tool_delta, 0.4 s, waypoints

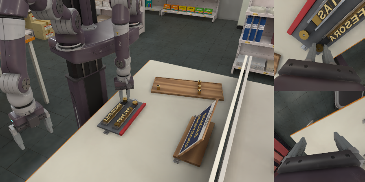R -361 578 567, 0 100 1, 69 -1 73, 94. L -75 715 971, 0 100 0, -99 0 -13, 25. Base. Camera 751, -1 57 82, 100 2 0

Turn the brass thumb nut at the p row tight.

R500500500 L500500500501500476510 B500500500
